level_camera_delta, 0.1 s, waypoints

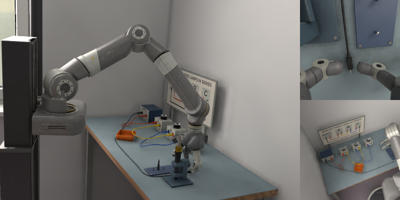R 224 664 1465, -1 100 2, -28 -2 96, 23, tips 0 -24 158, 30 124 157, 0 22 160, -30 124 157. Camera 1487, 2 24 97, 100 -7 0

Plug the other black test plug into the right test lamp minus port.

R500516500500499499501t500500500i500499500m500500500r500499501
